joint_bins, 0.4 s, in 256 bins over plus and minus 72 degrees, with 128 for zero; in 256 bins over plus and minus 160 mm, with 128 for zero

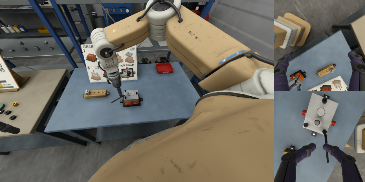R joints 106 9 -115 87 -71 16 -1, 414 -153 149, -1 -5 -100, -98 22 -1, 15, tips 0 -16 146, 0 16 146. L joints 137 23 -122 97 -74 40 7, 398 235 331, 1 0 -100, 87 50 0, 126, tips 0 75 146, 0 -74 147. Torso joints 598. Base. Head -35 52. Camera 79 -43 600, 50 -35 -79, -58 -82 0

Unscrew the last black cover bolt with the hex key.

130 124 118 135 133 127 122 32 128 128 128 128 128 128 128 128 128 128 128 128 128 255 128 128 128 128 128 128 128 128 128 128 128 128
